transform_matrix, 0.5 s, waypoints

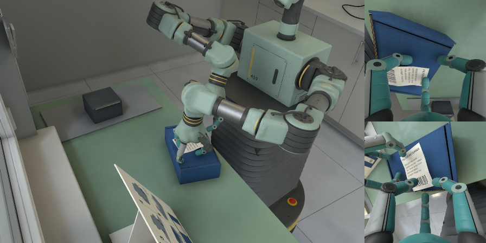R 416 17 101, 49 18 -86, -80 -30 -52, 34, tips 0 -25 147, 22 13 147, -22 12 146. L 527 72 75, 1 -11 -99, 89 45 -4, 58, tips 0 36 139, 32 -19 139, -33 -18 139. Base. Camera 1032 665 839, -49 -60 -63, -80 61 4
right matrix: 0.351 -0.801 0.485 0.416 -0.936 -0.301 0.181 0.017 0.001 -0.518 -0.855 0.101; gripper: 0.034; thumb: 0.000 -0.025 0.147; index: 0.022 0.013 0.147; middle: -0.022 0.012 0.146
left matrix: -0.455 0.891 0.012 0.527 0.885 0.453 -0.109 0.072 -0.103 -0.039 -0.994 0.075; gripper: 0.058; thumb: 0.000 0.036 0.139; index: 0.032 -0.019 0.139; middle: -0.033 -0.018 0.139
base: 0.000 0.000 0.000

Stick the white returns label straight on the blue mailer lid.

right matrix: 0.735 -0.595 0.326 0.424 -0.677 -0.608 0.415 0.006 -0.048 -0.525 -0.849 0.087; index: 0.021 0.013 0.147
left matrix: -0.456 0.890 -0.005 0.528 0.884 0.452 -0.115 0.073 -0.100 -0.056 -0.993 0.073; gripper: 0.060; thumb: 0.000 0.040 0.140; index: 0.033 -0.020 0.140
